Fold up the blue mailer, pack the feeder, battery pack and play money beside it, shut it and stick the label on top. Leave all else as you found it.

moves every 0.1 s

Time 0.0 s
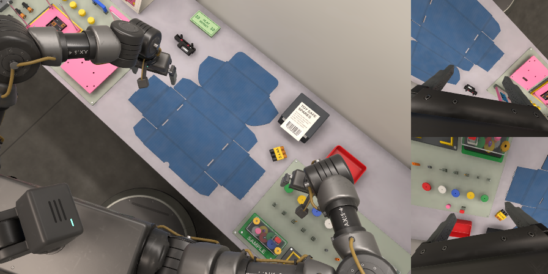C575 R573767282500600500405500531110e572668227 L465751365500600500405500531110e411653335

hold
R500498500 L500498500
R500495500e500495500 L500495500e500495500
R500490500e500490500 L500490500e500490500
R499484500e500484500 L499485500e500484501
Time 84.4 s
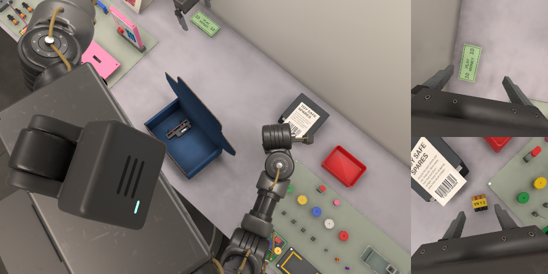C575 R562787316522597506527500404066e528739240 L496786438519597487432503426110e446677417

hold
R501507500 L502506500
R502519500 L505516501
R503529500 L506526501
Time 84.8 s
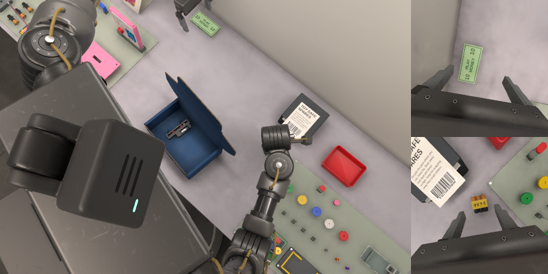C575 R562792316522597506527500404066e529739239 L497791439519597487432503426110e448680416

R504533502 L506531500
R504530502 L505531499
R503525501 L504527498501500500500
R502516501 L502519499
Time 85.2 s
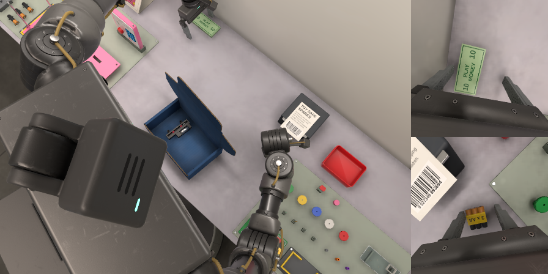C575 R564803317522597506527500404066e534738239 L499802438518597487432503427110e456690410

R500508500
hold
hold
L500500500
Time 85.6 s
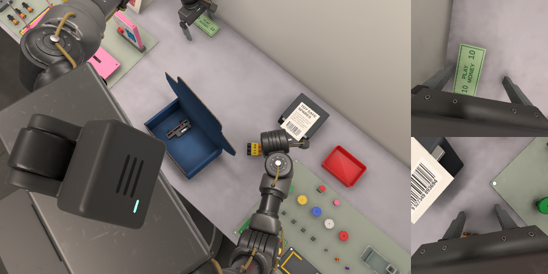C575 R564804316522597506527500404066e534737240 L499804438519597488432504427110e457692409

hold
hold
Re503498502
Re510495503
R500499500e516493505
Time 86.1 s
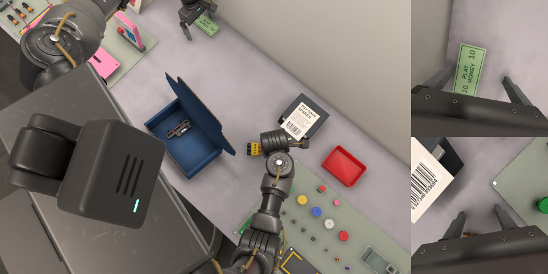C575 R564804317522597506527500404066e536737240 L499804438519597488432504427110e457692408

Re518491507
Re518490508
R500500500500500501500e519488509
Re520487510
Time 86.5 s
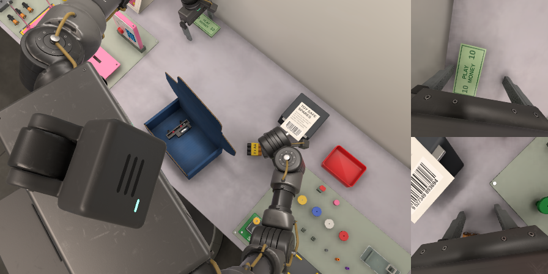C575 R564804317522597506527500404066e544733242 L499804438519597488432504427110e457692409

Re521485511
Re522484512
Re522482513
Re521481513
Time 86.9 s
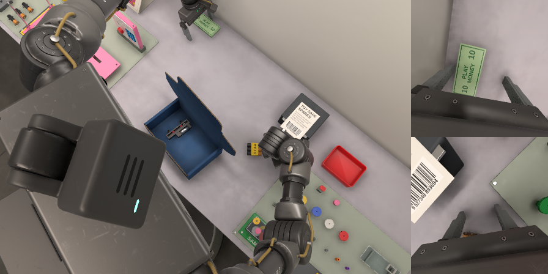C575 R564804317522597507527500404066e553726246 L499804438519597488432504427110e457692409

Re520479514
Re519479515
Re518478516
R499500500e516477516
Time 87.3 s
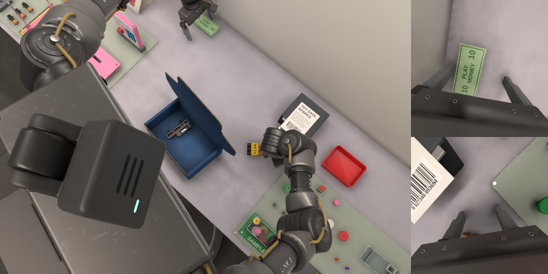C575 R564804317522597506527500404066e561718252 L499804438519597488432504427110e457692409

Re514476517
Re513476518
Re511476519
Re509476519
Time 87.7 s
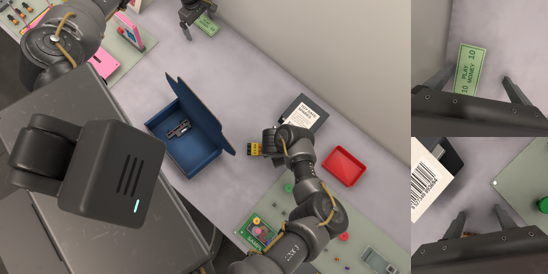C575 R564804317522597507527500404066e566708259 L499804438519597488432504427110e457692409

Re507475520
Re505475521 L500500499500500500460
R498489499e508476515 L500500499500500500460
R495475499 L500500500500500500460
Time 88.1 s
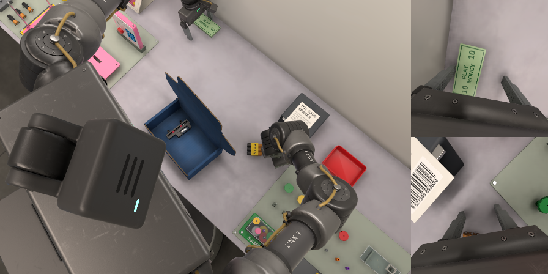C575 R563803317522597507527500404066e569699266 L499804438519597488432504427098e457692409

R489467500499502505500 L500499500500500500460
R482469502498506511500 L500499500500500500464
R476476504497511518500
R473483505496514522500
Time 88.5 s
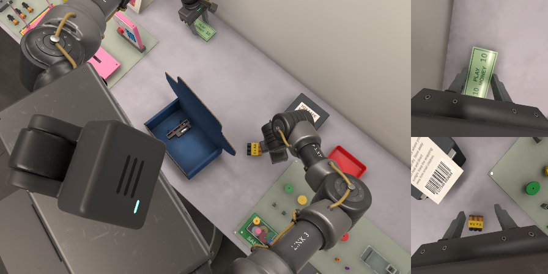C575 R557791317509600504520502402066e573693266 L499803438519597488432504427052e457692409

R473489506495515524500
R473491506496515524500
R480493504497510517500 L500500500500500500495
R491496502499505508500
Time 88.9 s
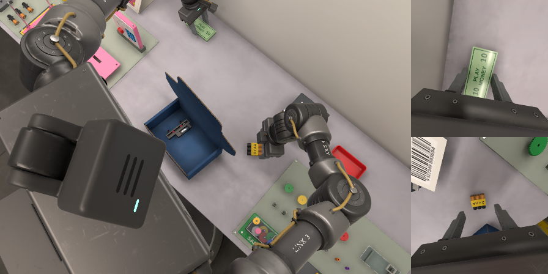C575 R547787320479598500500500400066e572694266 L499803438519597487432504427051e457692409

hold
hold
R498512500500501500500 L497485496
R496525501500502500500 L493468492
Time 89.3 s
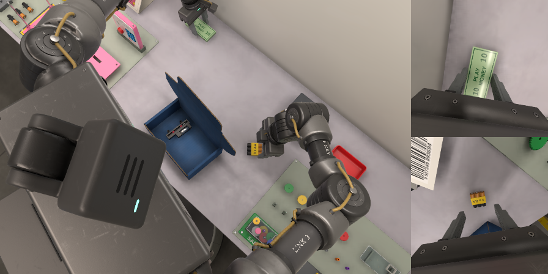C575 R547788320477597500499500400066e572695266 L499802437518598488432503427051e456690410

R494534501500502500500 L491449491500497499500
R494532501500502500500 L491441487499493500500
R496528500 L501439481499482500500
R497522500 L514444472498473500500
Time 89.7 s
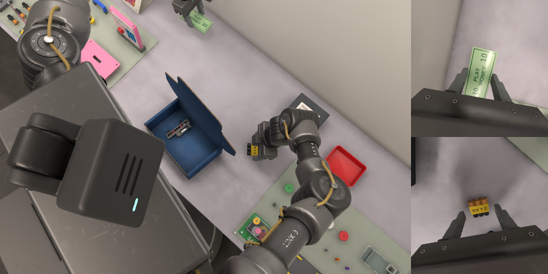C575 R544801321477597500496499400066e565702268 L496781433520597490441504419051e438673419

R500512500 L525452463498468501500
L530458456498467501500
L532461453499468500500
L531462452499468500500e522490501
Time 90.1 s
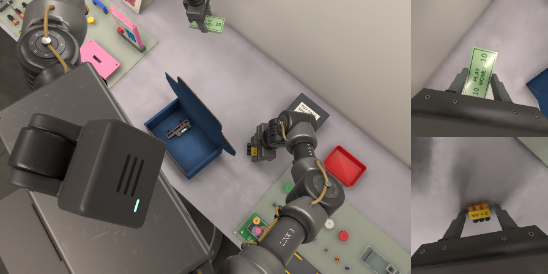C575 R544804321477597501496500400066e563703269 L506763416522597498482502402051e436668420

L531462453499468500500e534488500
L530463454498468500500
L528467458499471500500
L523473465499476500500e543487494
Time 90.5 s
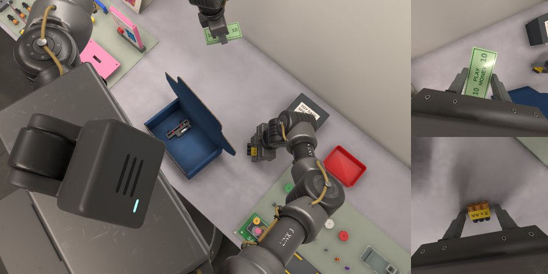C575 R544804321477597501496500400066e563703269 L518748398522597506524501403051e451663419

L513484480499485500500e530488494
L504493493
hold
hold
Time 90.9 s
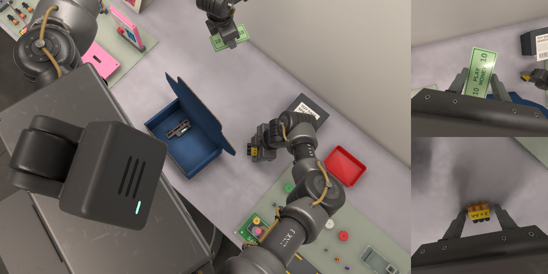C575 R544804320477597501496500400066e563703269 L521744393521597509537500407051e458660418

R499500500 L500501500
hold
hold
R501500499 L501500498
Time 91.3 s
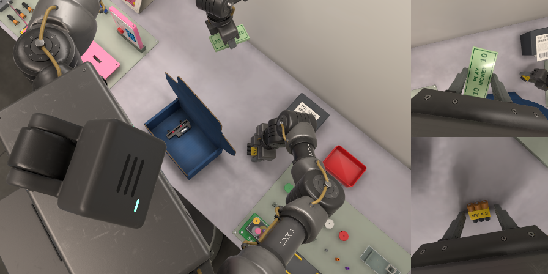C575 R544804320477597501496500400066e563703269 L521744393521597509537500407051e458660418

R500500499 L501500498
hold
hold
hold
R500500500500500500472
